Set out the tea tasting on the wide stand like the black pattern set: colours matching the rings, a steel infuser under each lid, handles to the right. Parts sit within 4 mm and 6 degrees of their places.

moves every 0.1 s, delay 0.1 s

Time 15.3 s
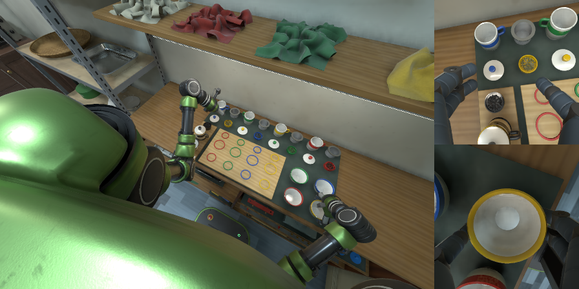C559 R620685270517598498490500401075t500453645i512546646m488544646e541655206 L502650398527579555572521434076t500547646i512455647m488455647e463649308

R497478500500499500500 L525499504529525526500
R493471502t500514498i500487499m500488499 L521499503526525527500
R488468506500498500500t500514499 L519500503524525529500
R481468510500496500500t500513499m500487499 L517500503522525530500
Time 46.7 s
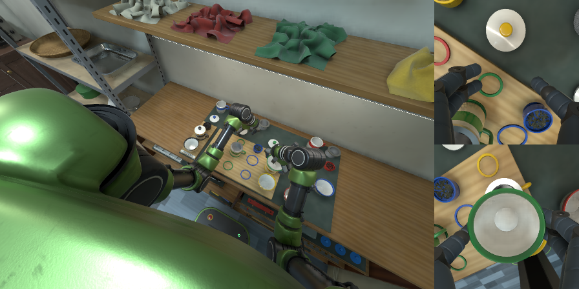C559 R566660319514598511563500423073t500454645i512545646m488543647e557656231 L543677376500599517600500503064t500541645i512460647m488461646e478650299

R413506514500474501500 L464500543500485501500
R413512514500475501500 L464499542501486500500
R416521514500478501500 L466501540501487500500
R425533512500482501500 L469500536501489500500
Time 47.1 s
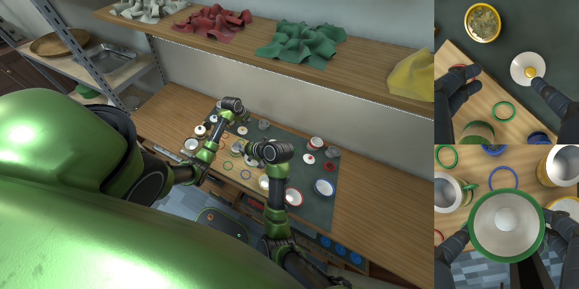C559 R539661324511598515582499443073t500454645i512545646m488543647e553655235 L532677390496599516598500520064t500541645i512460647m488461646e477648305

R438542510500486501500 L474501530500492500500
R458544506 L480502523500494500500
R476539503 L487502516
R490526500501498501500 L492502508
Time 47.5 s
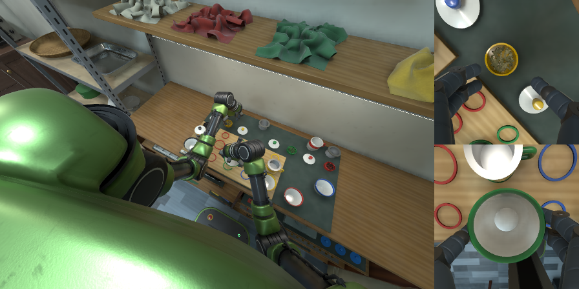C559 R519672328509598516591499458073t500454645i512545646m488543647e549654237 L523678401495599516595500530064t500541645i512460647m488461646e476646310

R497514499
hold
L500499499
hold
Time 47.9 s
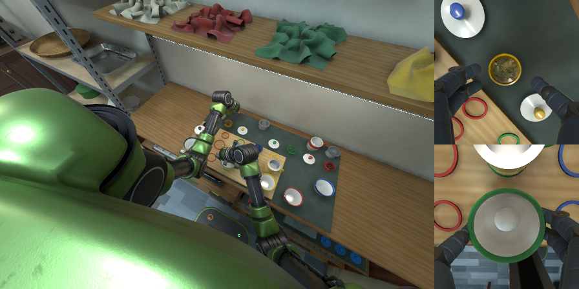C559 R516678329508598516592500460073t500454645i512545646m488543647e549655235 L521678403495599516595500531064t500541645i512460647m488461646e475646311

hold
R500500498502500498500 L499506501t500498500i500502500m500502500
R500500498503500496500 L498513502t500493500i500505500m500505500
R499501497504500495500 L498521502t500497500i500502500m500502500
R499502498504500495500 L498524501501499500500t500501500
